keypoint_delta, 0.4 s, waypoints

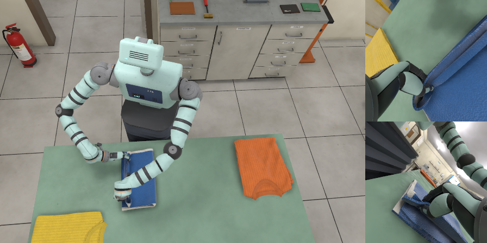R -235 1435 553, 45 89 4, 89 -45 5, 1, tips 14 36 102, 17 50 106, 3 51 106. L -211 1434 338, 45 89 4, 88 -45 13, 1, tips 14 -33 104, 17 -47 105, 2 -46 105. Base. Camera 2289, 5 87 49, 100 -6 0

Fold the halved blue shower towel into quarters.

R496499500480510498513495499t498487502i501502499m501502498 L497500499511496502481509498t499508500i501494500m502493500 B500500500
